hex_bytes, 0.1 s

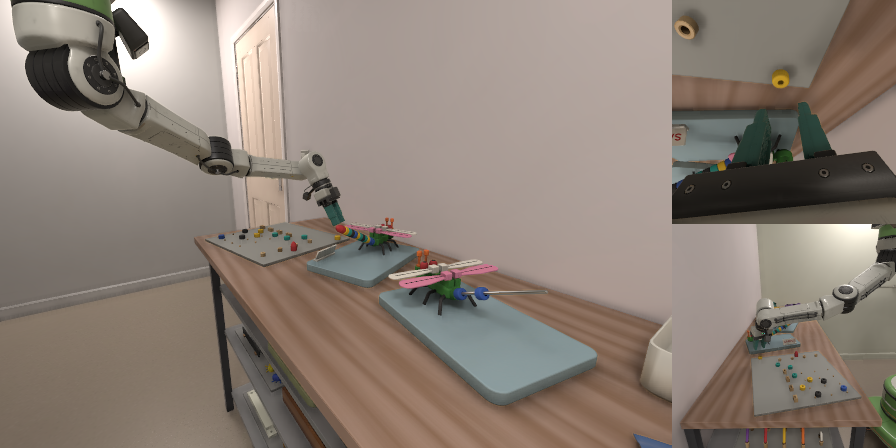R 3 243 1079, 40 90 -18, 40 0 92, 34. Base. Camera 325, 0 23 97, 100 1 0

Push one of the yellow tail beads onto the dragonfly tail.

80480580D8097F37FFA4A800800800
